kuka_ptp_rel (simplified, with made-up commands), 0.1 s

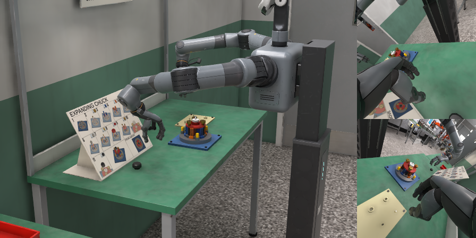R joints 81 58 -84 66 137 -81 -94, 609 -239 172, 0 0 -100, -35 94 0, 28, tips 17 25 123, 26 69 125, 6 70 124, -13 40 66. L joints 63 76 -73 95 128 -75 -95, 496 271 108, 0 0 -100, 46 89 0, 48, tips 17 -14 123, 26 -79 125, 6 -79 125, -13 -40 67. Torso joints 695. Base. Camera -497 1934 813, 44 -84 -31, -89 -46 0

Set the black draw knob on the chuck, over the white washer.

R: PTP_REL {A1 -0.06, A2 -0.04, A3 0.00, A4 -0.06, A5 -0.01, A6 0.02, A7 -0.07}
R: GRIP(28.2)
L: PTP_REL {A1 -0.79, A2 0.66, A3 -0.50, A4 -3.55, A5 1.36, A6 0.34, A7 -1.37}
L: GRIP(48.0)
